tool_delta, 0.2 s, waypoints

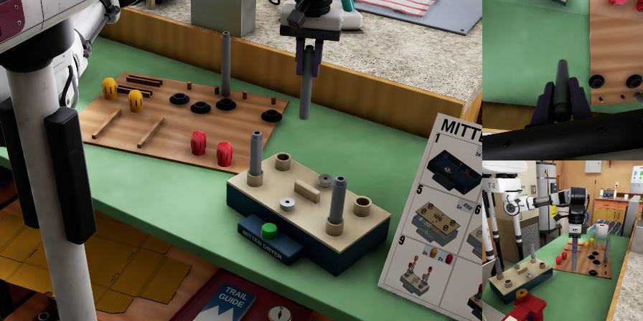R 141 580 1177, 0 100 0, -98 0 21, 20. Base. Camera 768, 1 56 83, 100 -2 0

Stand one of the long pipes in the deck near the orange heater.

R548474492500500500480 B500500500
